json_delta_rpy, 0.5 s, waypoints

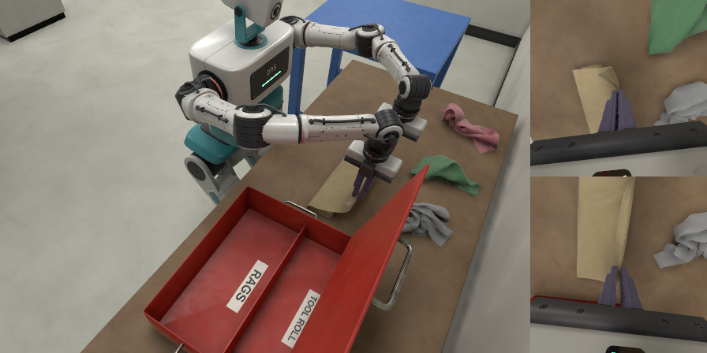R 555 -142 100, -5 0 -100, 100 2 -5, 9. L 553 36 101, -5 0 -100, 100 2 -5, 3. Base. Camera 704 -803 904, -38 53 -76, 81 59 1

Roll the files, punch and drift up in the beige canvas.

{"right": {"position": {"x": 13.1, "y": -0.2, "z": -34.2}, "rotation": {"roll": -0.3, "pitch": -2.6, "yaw": 0.0}}, "left": {"position": {"x": 13.9, "y": -0.1, "z": -35.3}, "rotation": {"roll": 0.0, "pitch": -2.6, "yaw": -0.1}, "grip": 0.00}, "base": {"forward": -0.1, "left": 0.0, "turn_left": 0.0}}
